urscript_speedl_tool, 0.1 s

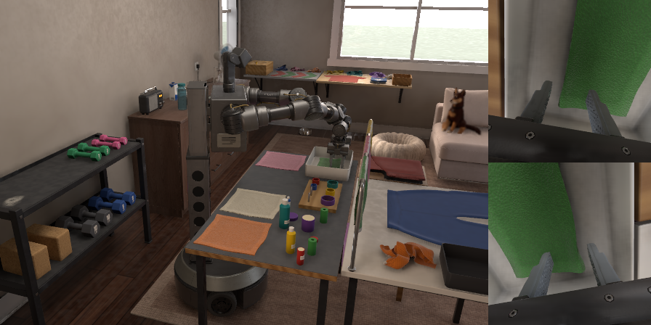R 508 852 2139, 0 100 0, 95 0 -30, 49. L 556 852 2292, 0 100 0, -95 0 30, 49. Base. Camera 906, 0 36 93, 100 -1 0

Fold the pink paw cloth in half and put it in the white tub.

speedl(in_tool([0.003, -0.028, -0.103, 0.00, 0.00, 0.00]), a=5) # right
rq_move(141) # right
speedl(in_tool([-0.001, 0.028, -0.104, 0.00, 0.00, 0.00]), a=5) # left
rq_move(142) # left
set_base([0.000, 0.000, 0.00])
